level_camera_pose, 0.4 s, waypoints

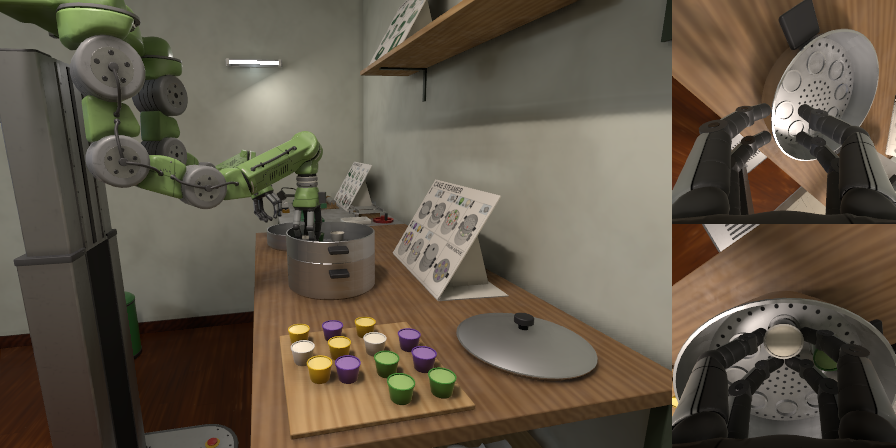R -82 270 1057, 0 100 0, 24 0 97, 34, tips 18 -25 147, 18 25 147, -18 8 147, -18 -8 147. L -267 299 1541, 39 91 -15, 85 -41 -32, 29, tips 18 23 146, 18 -23 146, -18 -23 146, -18 23 147. Base. Camera 1242, 0 21 98, 100 2 0
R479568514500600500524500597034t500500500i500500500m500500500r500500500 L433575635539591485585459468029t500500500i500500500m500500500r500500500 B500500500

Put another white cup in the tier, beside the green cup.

R479568514500600500524500597026t500497499i500500499 Li500501500r500500499
